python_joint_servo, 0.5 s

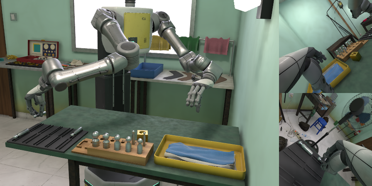R joints 66 22 123 89 -101 -59 49, 227 -691 867, -4 17 -99, -84 -55 -6, 8, tips 17 41 134, 26 64 136, 7 65 135, -11 46 60. L joints 53 1 -34 65 69 -46 -39, 716 -213 928, 13 -48 -87, -24 84 -49, 93, tips 10 4 133, 25 -106 136, 6 -106 136, -11 -107 132. Torso joints 769. Base. Camera 1356 -1152 1303, -69 66 -28, 69 73 2
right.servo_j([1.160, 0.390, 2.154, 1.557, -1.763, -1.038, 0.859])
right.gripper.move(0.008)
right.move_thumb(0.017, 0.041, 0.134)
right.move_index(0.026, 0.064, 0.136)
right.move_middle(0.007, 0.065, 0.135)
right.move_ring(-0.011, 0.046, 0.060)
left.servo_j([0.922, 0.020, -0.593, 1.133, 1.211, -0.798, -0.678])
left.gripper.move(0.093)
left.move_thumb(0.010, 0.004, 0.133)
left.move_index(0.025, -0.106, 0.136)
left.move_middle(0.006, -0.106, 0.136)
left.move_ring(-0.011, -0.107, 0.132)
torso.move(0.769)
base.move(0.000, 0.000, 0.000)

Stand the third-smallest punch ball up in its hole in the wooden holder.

right.servo_j([1.346, 0.333, 2.170, 1.795, -1.441, -0.887, 0.512])
right.gripper.move(0.000)
right.move_thumb(0.020, 0.070, 0.120)
right.move_index(0.023, 0.048, 0.130)
right.move_middle(0.006, 0.052, 0.129)
left.servo_j([0.922, 0.020, -0.594, 1.132, 1.210, -0.797, -0.678])
left.gripper.move(0.094)
